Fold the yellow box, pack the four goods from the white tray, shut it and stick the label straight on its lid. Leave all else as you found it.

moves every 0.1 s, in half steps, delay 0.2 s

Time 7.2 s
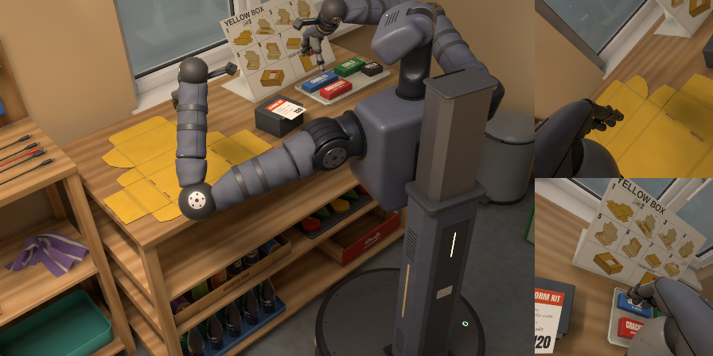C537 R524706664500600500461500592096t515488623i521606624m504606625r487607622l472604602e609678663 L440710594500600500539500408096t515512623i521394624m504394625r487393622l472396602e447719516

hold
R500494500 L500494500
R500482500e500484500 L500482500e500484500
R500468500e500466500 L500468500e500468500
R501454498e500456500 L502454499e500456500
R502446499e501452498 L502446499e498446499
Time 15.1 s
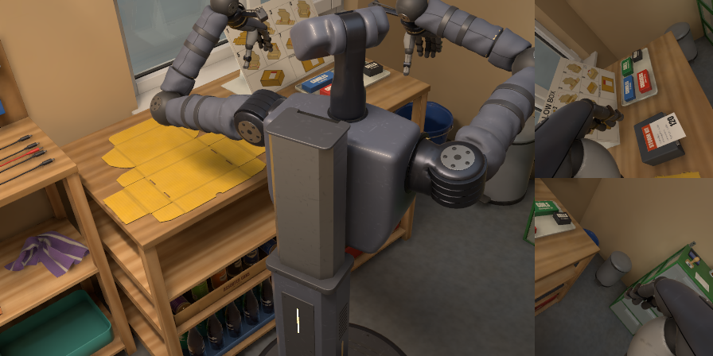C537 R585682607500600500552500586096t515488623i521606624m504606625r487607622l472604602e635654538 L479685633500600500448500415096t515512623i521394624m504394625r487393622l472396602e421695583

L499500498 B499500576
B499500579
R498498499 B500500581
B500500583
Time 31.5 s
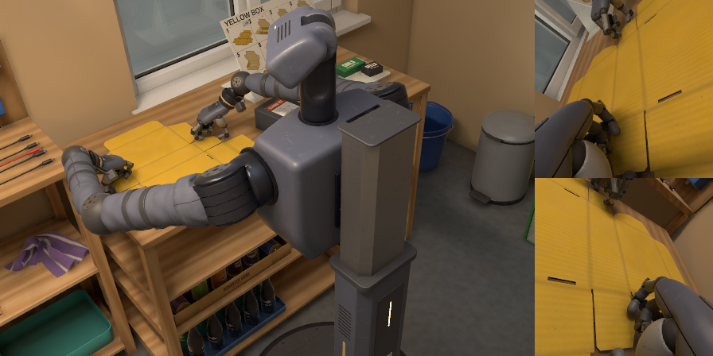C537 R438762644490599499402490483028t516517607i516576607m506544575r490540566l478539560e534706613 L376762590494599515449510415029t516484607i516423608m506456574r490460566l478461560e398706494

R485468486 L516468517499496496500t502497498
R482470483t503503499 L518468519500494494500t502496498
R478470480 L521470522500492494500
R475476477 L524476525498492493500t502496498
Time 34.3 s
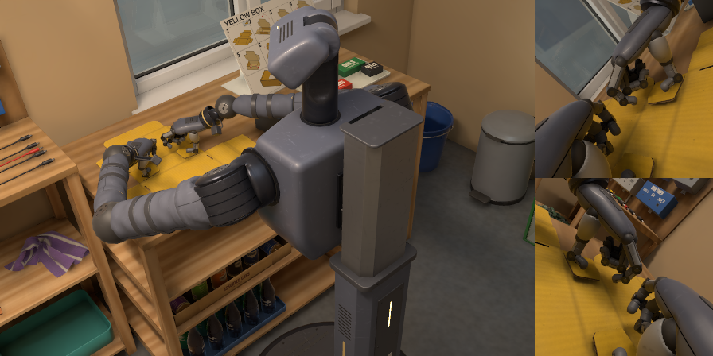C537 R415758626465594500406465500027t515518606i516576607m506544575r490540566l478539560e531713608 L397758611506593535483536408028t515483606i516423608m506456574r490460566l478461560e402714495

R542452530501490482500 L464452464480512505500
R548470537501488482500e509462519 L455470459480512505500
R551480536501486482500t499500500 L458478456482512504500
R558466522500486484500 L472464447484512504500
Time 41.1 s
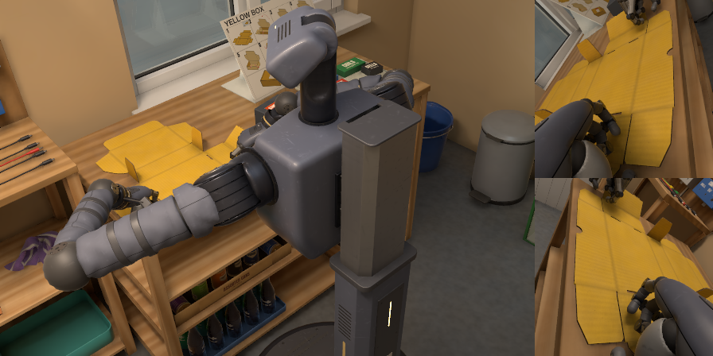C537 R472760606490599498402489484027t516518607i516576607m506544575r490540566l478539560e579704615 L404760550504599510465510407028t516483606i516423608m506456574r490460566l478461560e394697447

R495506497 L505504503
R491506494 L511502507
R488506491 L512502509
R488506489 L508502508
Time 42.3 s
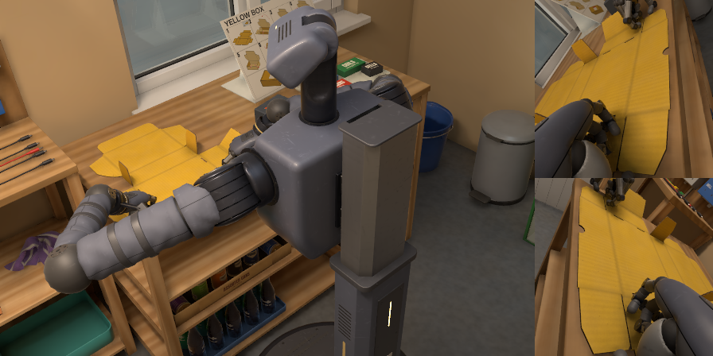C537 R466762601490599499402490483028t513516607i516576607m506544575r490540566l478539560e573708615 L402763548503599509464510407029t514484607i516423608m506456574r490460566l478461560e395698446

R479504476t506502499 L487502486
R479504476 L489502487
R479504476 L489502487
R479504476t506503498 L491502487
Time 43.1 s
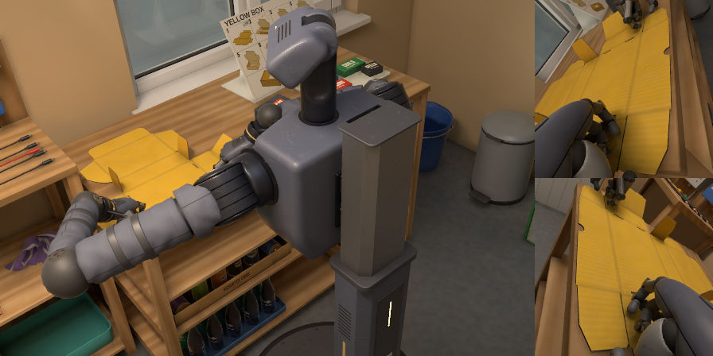C537 R460762594491600499402491483028t517517607i516576607m506544575r490540566l478539560e566711614 L396763541503600509464510407029t515484607i516423608m506456574r490460566l478461560e396695441

R487468486 L517472513
R486470484 L519472513t504495497
R487480486 L515482512t505495497
Lt505495497
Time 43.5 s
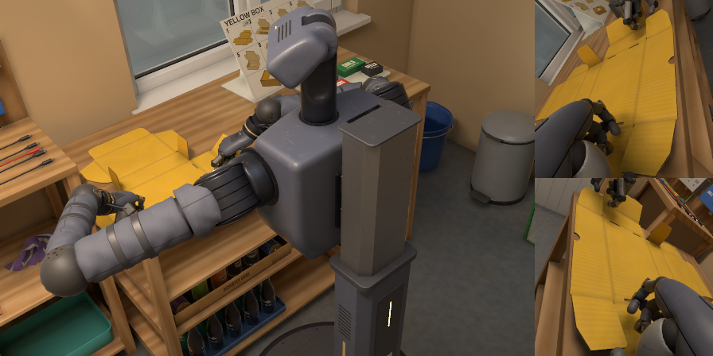C537 R459757593490600499402490483028t517517607i516576607m506544575r490540566l478539560e566710615 L396757542503600509464510407030t515485608i516423608m506456574r490460566l478461560e395694440

Rt503503498 L510504509
hold
hold
R485492486 L517496515
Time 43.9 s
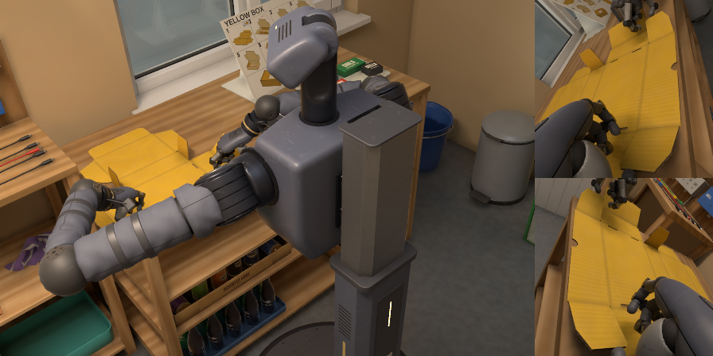C537 R459755593490600499402490483027t516517606i516576607m506544575r490540566l478539560e565709615 L397754542503600509464510407028t516482606i516423608m506456574r490460566l478461560e395693440

R478480482 L524486521
R473478476e472494505 L529482524t504497498
R471486476 L531488525e495498513
R468492473498504506500t503501499 L532496529505498497500e495498511
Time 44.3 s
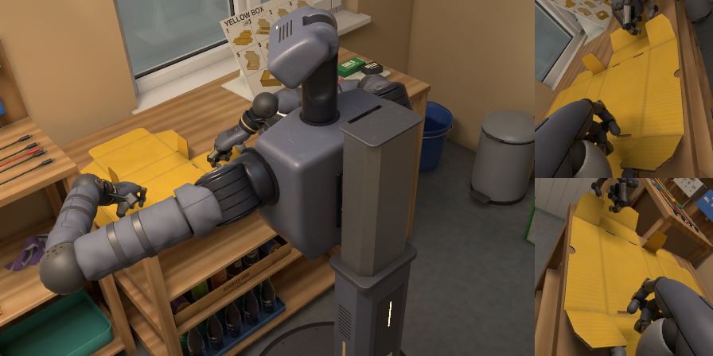C537 R457751591490599499402490483026t516518606i516576607m506544575r490540566l478539560e563708616 L399750544503600509464510407026t517481606i516423608m506456574r490460566l478461560e395692441

R462500471497506510500 L534504530512496495500t502501500
R459510467496506514500t502498500 L534512530514492493500t501503501
R457518468496510515500t501496501 L535520534516490494500t500505502
R458528470498514516500t501494502 L535526534516486494500t499507503
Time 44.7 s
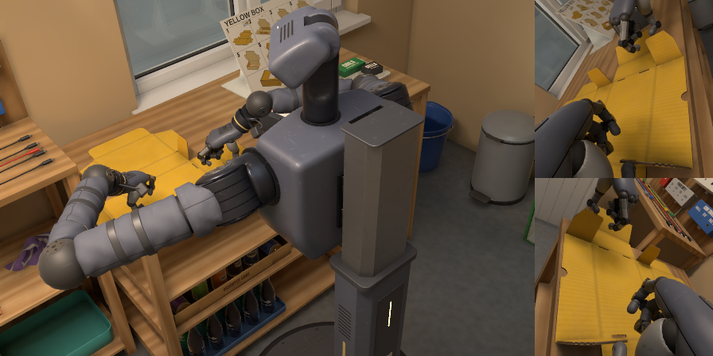C537 R450745586484599498402484486023t518522604i516576607m506544575r490540566l478539560e557708616 L406746549505599515466516407022t519477604i516423608m506456574r490460566l478461560e394692443

R460536473498516514500t499491503 L532530535516484494500t498508502
R464524472499516518500 L533522531518486496500t498504501
R474526474499514518500t498497500 L533526523517488498500t498502500
R480532480500508515500 L525532517513492497500
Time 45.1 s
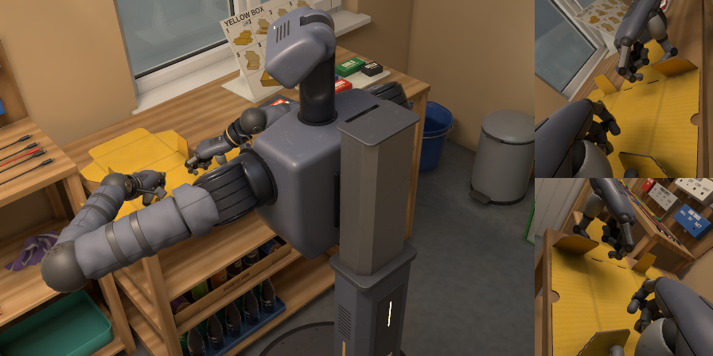C537 R440750580474596498404473495028t518517607i516576607m506544575r490540566l478539560e552717612 L413750557507596526477527407029t518484607i516423608m506456574r490460566l478461560e394696444

R486536490501504511500t499499500 L513534514509494498500
R491536496500502506500 L508536510506498500500t499500500
R495532495500502506500t499500499 L507532506506500500500t499500499
R499522498 L503520503t499499499
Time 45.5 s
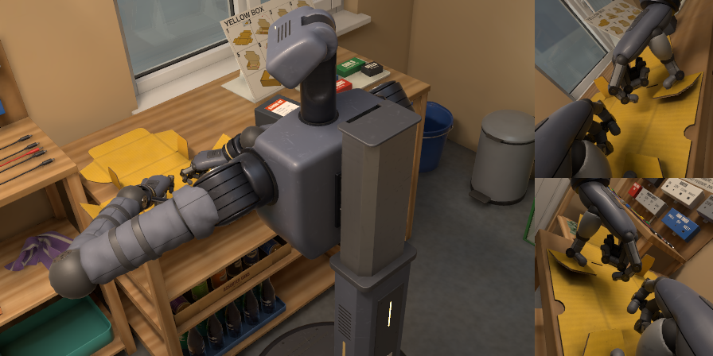C537 R436757576464593500407464501029t517515607i516576607m506544575r490540566l478539560e551727605 L418757561507594535482535408030t516484607i516423608m506456574r490460566l478461560e396702446

R498516501501500498500t501500499 L500516500
R502490509499498489500t502499500 L490488497492502500500t502501500
R510460515498496483500t502499500 L482458491483504502500t503501500
R528444526501490482500 L471444478480508505500
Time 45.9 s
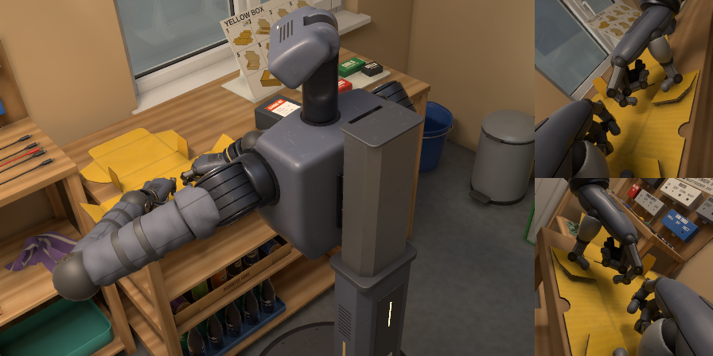C537 R436758575464593501407464500027t515518606i516576607m506544575r490540566l478539560e552729603 L418758561507593536482536409027t514482606i516423608m506456574r490460566l478461560e396704446

R545448533501486480500e514422549 L462450463478512505500
R550464538501490480500e524430542 L455462457481512503500
R546468539501496482500 L453468459482506504500
R535448534500510484500 L460448471485488502500t499500500
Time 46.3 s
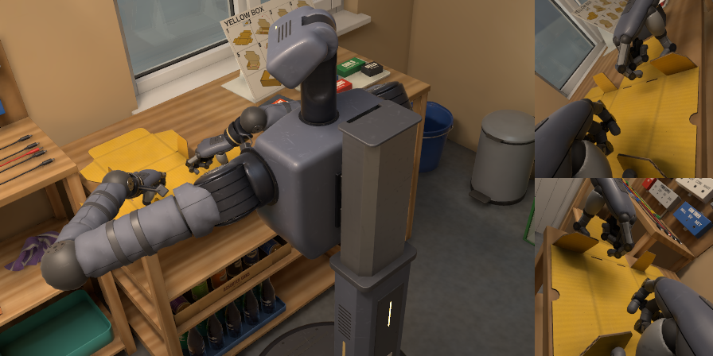C537 R444748582478598499403478494028t516517606i516576607m506544575r490540566l478539560e552716612 L411748555505598521475521406028t517483606i516423608m506456574r490460566l478461560e394695445

R521428524499524487500 L473428485487476503500
R510448511500520492500 L487450495493480502500
L496482499
hold
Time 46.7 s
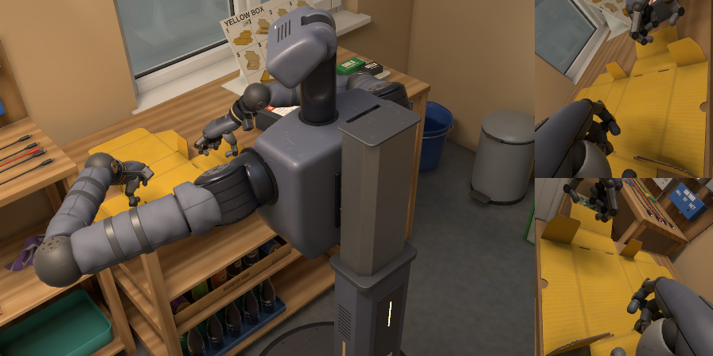C537 R451737588488599500401488504028t516517606i516576607m506544575r490540566l478539560e554706617 L403737549502599511483511402028t516483606i516423608m506456574r490460566l478461560e394688441

hold
hold
Rt501499504i500504506m500500504
Rt503491512i501513514m499505522
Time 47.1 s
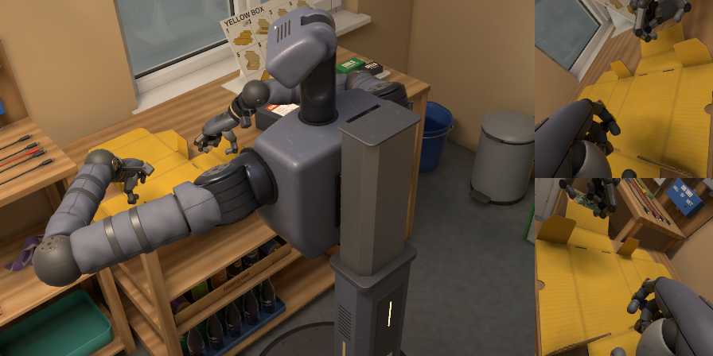C537 R451736588490599501401490505028t516517606i516576607m506544575r490540566l478539560e553705617 L403736549501599511485511402028t516483606i516423608m506456574r490460566l478461560e394688441

Rt500482516i502523516m499528543
Rt497477512i506520510m500551542
Rt498482504i506513502m501553524
Rt499490499i505505499m501532505
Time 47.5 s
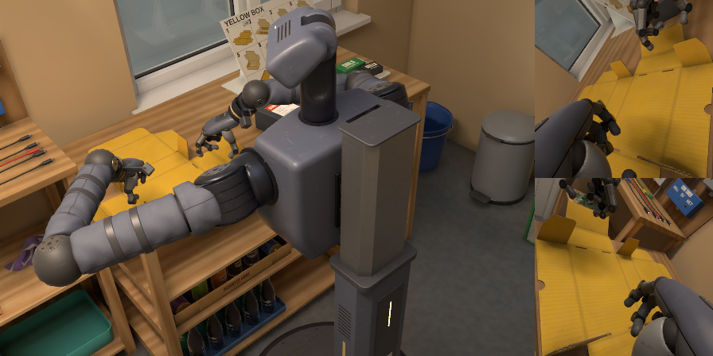C537 R451736588490599501401490505061t518503622i518598625m505559612r490540566l478539560e553705617 L403736549501599511485511402028t516483606i516423608m506456574r490460566l478461560e394688441

Rt500495499m501515500
hold
hold
R503498495508488502500t499509501i500497500m500495500 L509498537494510500500t499504503i499496503
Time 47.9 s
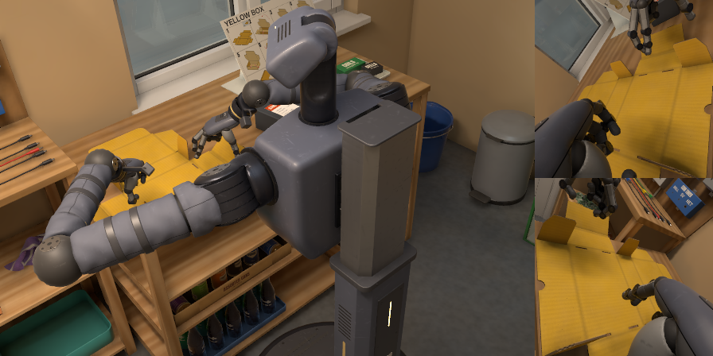C537 R451736588490599501401490505096t516488623i524603625m506604625r490540566l478539560e553705617 L403736549501599511485511402028t516483606i516423608m506456574r490460566l478461560e394688441

R505496487516476502500t499512501i500490500m500488500 L517494577489518501500t499508511i499488515e474520599
R507496487518472501500t500514501m500488500 L521492594489522503500t500515517i499483517
R507498487518470501500t500513500i500494498m500488500 L520492590488520505500t497524512i501478509
R508498486518470503500t500513500i500492499m500488500 L520496582489518503500t501520505
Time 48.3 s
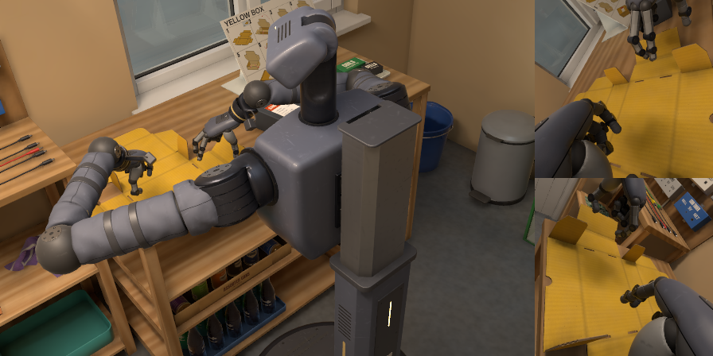C537 R451735586488599507401489493083t515498624i523594627m506597625r490540566l478539560e554704617 L406735559502600506476506403040t515489615i514413620m506456574r490460566l478461560e391690452

R508494484518472503500t500513500i500488500m500488500 L518502575491518504500t501510500
R508496486518472501500t500512500i500487500m500488500 L512522555495514503500t501504499
R507498487518472501500t500510500i500488500m500488500 L508542533498508501500i500499500
R508496486518470503500t500505500m500493500 L503558513
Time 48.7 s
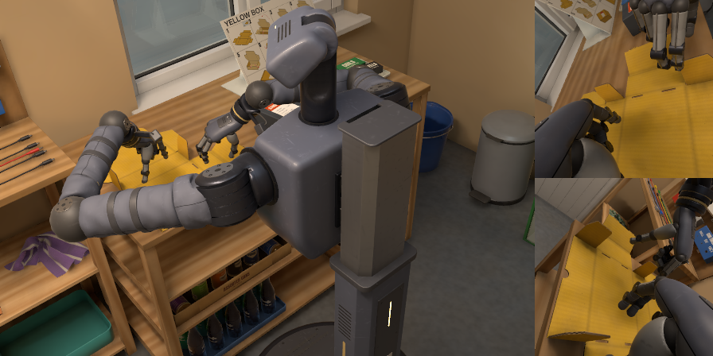C537 R453735583484597518405491469053t515514624i523582625m506582625r490540566l478539560e554702618 L410736576499600497463497407070t515511624i516395624m506456574r490460566l478461560e390693476

R508496484518470503500t501507499i500495500m500496499r500500499l500500499 L501568502
R508500486518472501500t500501500m500497500r500499500 L501572498e506524500
R509504490516476500500t500501500m500499500r499500500 L500568500
R506514491512480501500t501514497i499492498m500492498r500500498l501500499 L500552500
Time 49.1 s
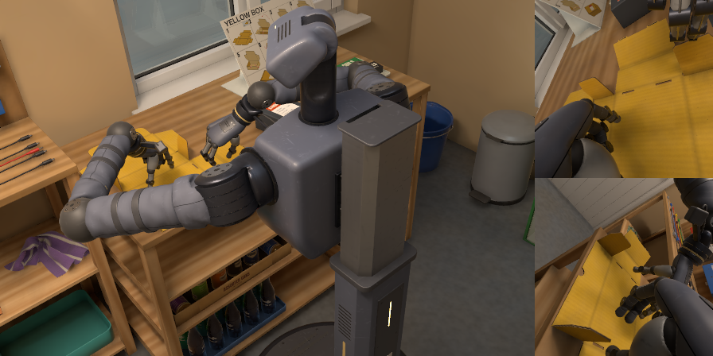C537 R454734581479594527413495451035t515522624i523572625m506572625r490540566l478539560e554699619 L410747579499600497461496408072t515512623i516394624m506456574r490460566l478461560e392698481

R506524493508486502500t500501500i500498500m500498500r500501500l501500500 L500536500
R503536495504492501500t500507498i500496499m500496499r500500499 L501528498
R501546498502498501500t499494501i501502501m500503501r500500501e503518495 L501528498
R498552499e503520495 L501536498
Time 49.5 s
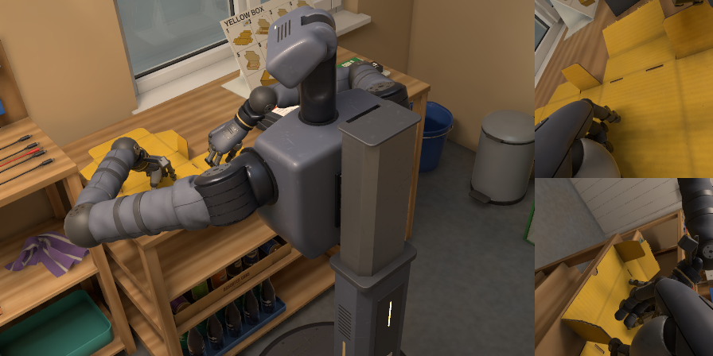C537 R455737580474591532422500438021t516530623i523567624m506567624r490540565l479539559e555699619 L410759579499600497461497408072t515512623i516394624m506456574r490460566l478461560e393702481

R499550502 L500546500
R498534506t500498501 L501546498
Lt501497501
Li500499500
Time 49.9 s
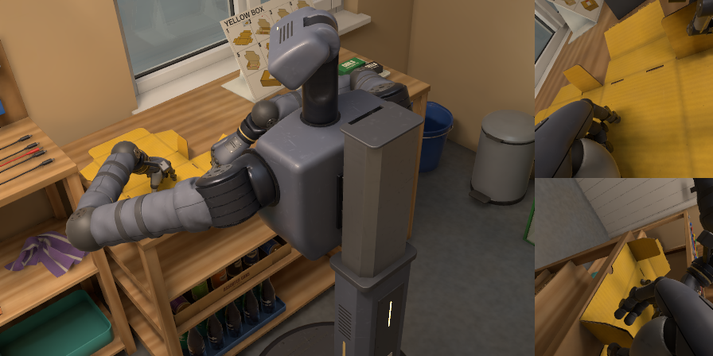C537 R456748578473590533422500437029t515525624i524569625m506569625r490540566l479539559e556703618 L411760580499600501461501408074t515515622i515395624m506456574r490460566l478461560e394704480

Lt501496502
L499546498t501495502
hold
R494504507 Lt501494502i501498499
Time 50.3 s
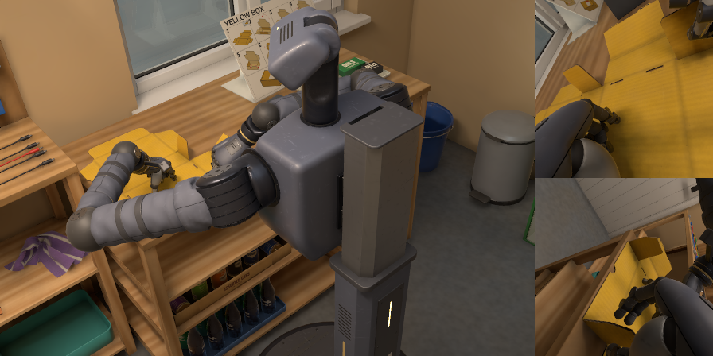C537 R456748579473590533422500437030t515524624i524569625m506569625r490540566l479539559e556704618 L411760580499600501461501408074t514515622i514396624m506456574r490460566l478461560e394704480

R491504510 Lt502493502
R491504510 Lt502493503
R492504506 Lt502492503i502496499
hold
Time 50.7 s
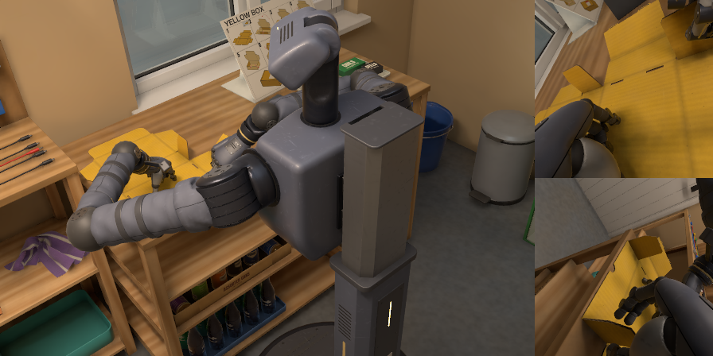C537 R456748579473590533422500437030t515524624i524569625m506569625r490540566l479539559e556704618 L411760580499600501461501408074t515515621i515396624m506456574r490460566l478461560e394704480

L497546495t502491503
Rt500502500i500499500 Lt502491503
Rt500506500i500495500m500495500 L501546498
Lt504491502
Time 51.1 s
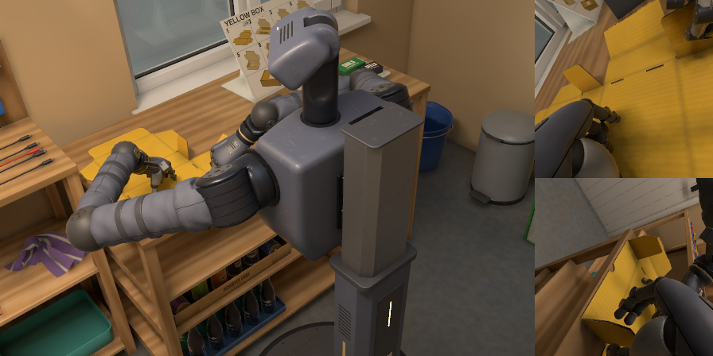C537 R455748579473590533422500437030t515525624i524569625m506569625r490540566l479539559e556704618 L410760580499600501461501408074t515514622i515394624m506456574r490460566l478461560e394704480

Rt500505500i500495500m500495500
Rt500504500i500495500m500495500 Lt503490502
Rt500504500i500495500m500495500 Lt502490503
Rt500505500i500495500m500495500 Lt501490503
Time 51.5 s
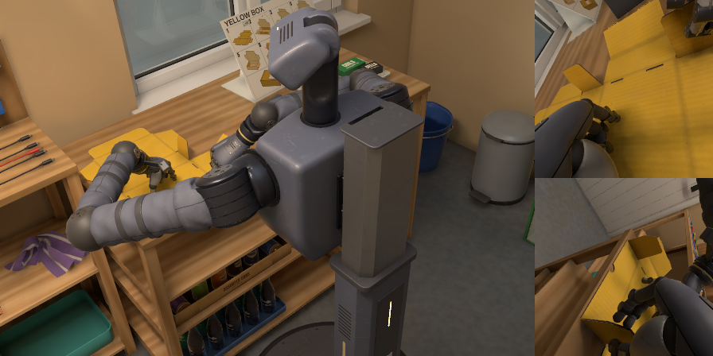C537 R455748579473590533422500437018t515531625i524563625m506564625r490540566l479539559e556704618 L410760579499600500461500408074t516513622i516393623m506456574r490460566l478461560e394704480

Rt500505500i500495500m500495500
Rt500505500i500494500m500495500 Li501500500
Rt500505500i500494500m500495500 Lt501489503i501500500
Rt500505500i500495500m500495500 Li501500500
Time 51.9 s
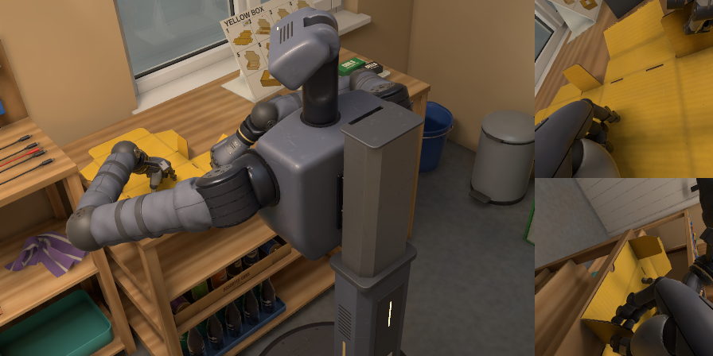C537 R455748579473590533422500437005t515537625i524556626m506557625r490540566l479539559e556704618 L410760579499600501461500408074t516514622i516394623m506456574r490460566l478461560e394704480

R490500514497500497500t500502499i499498499m500499500 Lt501488503i501500500
R479492524493500494500t501509496i498495497m500498498r500500499l500500499 Li500501500
R471490532491500494500t501516493i498492496m499495496r500500497l500500497
R470492534491500494500t501519492i498490496m499493496 L501546498
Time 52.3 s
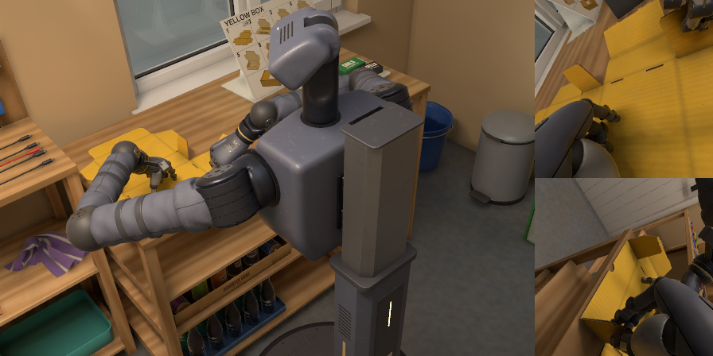C537 R455748580474591532422500437000t515538625i524554626m506554626r490540566l479539559e555704618 L410760579499600501461500408074t515514622i515393623m506456574r490460566l478461560e394704480

R470494536492500492500t500517493m499492496r500500497l501500497 Lt501487504
R468494537492500492500r500500497 Li502503501
R466498536491500494500r500500497l501501498 L500546494
R466506536491500494500r500500497l500500498 Li504505502
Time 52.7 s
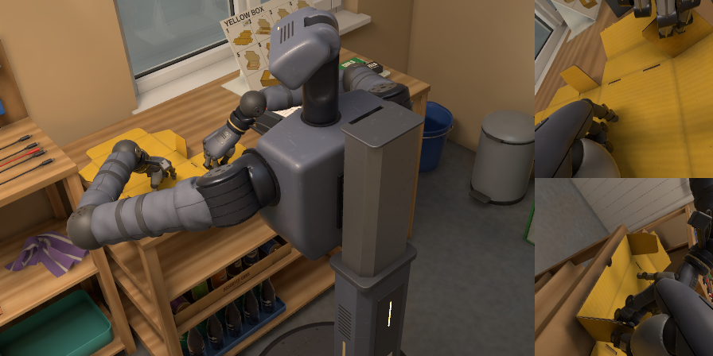C537 R450746585479594526422500437000t517540624i525553625m506554625r490540562l479539556e551700619 L410760580498600500461499408073t515512623i513392622m506456574r490460566l478461560e394704481

R468512537491500494500 Li505508503
R469518537491502494500t499516494i497492497r500501497l500500498 Li505510504
R470526536491502494500 Li505513505
R473530532492500492500 Li505515505
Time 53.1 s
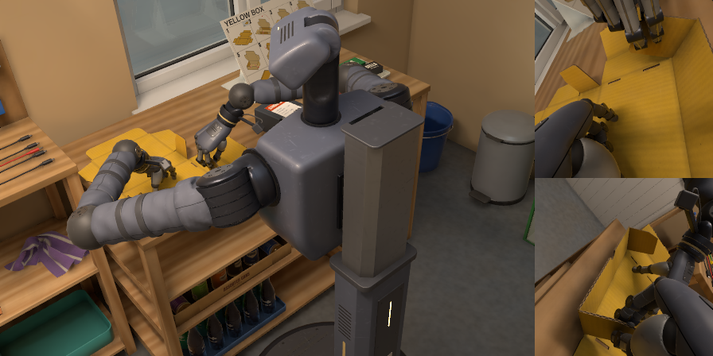C537 R446745590484597520423500437000t517541624i525552625m506555625r490540559l479540553e546699618 L410760580498600500462499408073t515512623i513391622m506456574r490460566l478461560e394704481

R476534529492500492500m500491495r499501499l500501499 Li505517505
R478536527492500492500 Lt500489503
R482532520493500494500 Li505516505
R491522512r500502499l500501499
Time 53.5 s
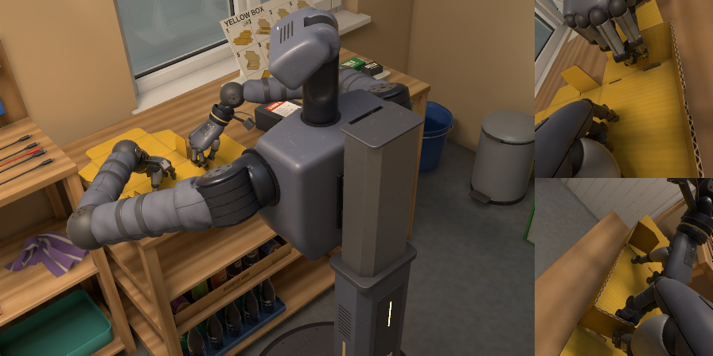C537 R441749596489598514422500437000t515540624i524552625m506555625r490541557l479540552e541701617 L410760580498600500462500408073t516512623i514392623m506456574r490460566l478461560e394704481

Li506516505
hold
Lt499488503
hold
hold
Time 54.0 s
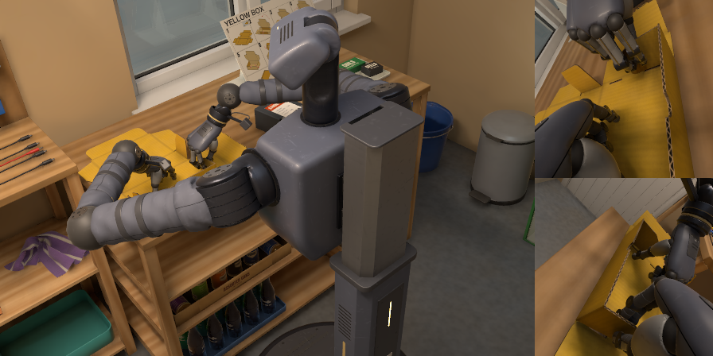C537 R440752597491599511422500437000t514540624i524552625m507554625r490543556l478542551e539702616 L410760580499600500462500407073t516513623i515393623m506456574r490460566l478461560e394704481

hold
R496510507t501508497i499496498m499495497
R493508511t501500500i500499500m500499500
R481502524503500503500t500499500i500501500m500502500 Lt498487503
R467494539509500506500t499498500i500503500m500503500
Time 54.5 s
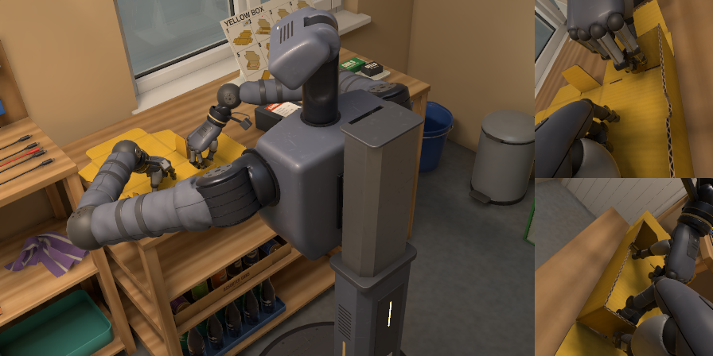C537 R440752597491599511422500437000t514540624i524552625m507554625r490543556l478542551e539702616 L410760580499600500462500407073t516513623i515393623m506456574r490460566l478461560e394704481

R463490546509498506500t499497500i500504500m500504500e478484498
R461490546509498506500t500492500i500509500m500508500r500499502l500499501 L503546490
R463494546511500507500t500489500i500513500m500511500r500500504l501498505 Lt498486503
R462496544510498509500t501491500r500499504l500499504
